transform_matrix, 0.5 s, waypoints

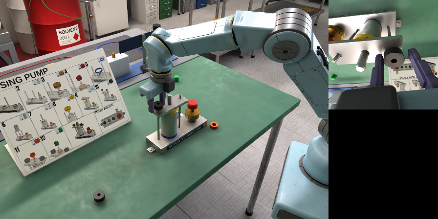R 598 176 181, 0 0 -100, 21 98 0, 41. Base. Camera 241 816 693, 38 -71 -59, -88 -48 0
matrix: -0.977 0.214 -0.001 0.598 0.214 0.977 0.003 0.176 0.002 0.003 -1.000 0.181; gripper: 0.041
base: 0.000 0.000 0.000

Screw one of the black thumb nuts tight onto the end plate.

matrix: -0.817 -0.576 -0.002 0.611 -0.576 0.817 0.000 0.178 0.002 0.001 -1.000 0.180
